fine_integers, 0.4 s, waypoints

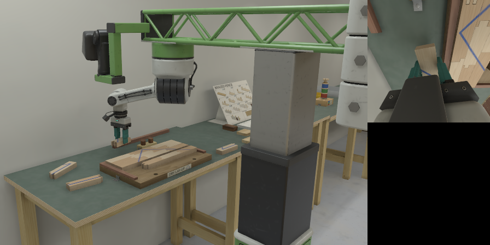R 902 -191 101, 1 -1 -100, -98 -19 -1, 41. Base. Camera -564 865 677, 67 -69 -26, -72 -70 1
90208,-19135,10050,-24271,19942,-184,4063,0,0,0

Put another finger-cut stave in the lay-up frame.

85201,-16823,10053,-29166,11670,-114,3068,1,-8,-2
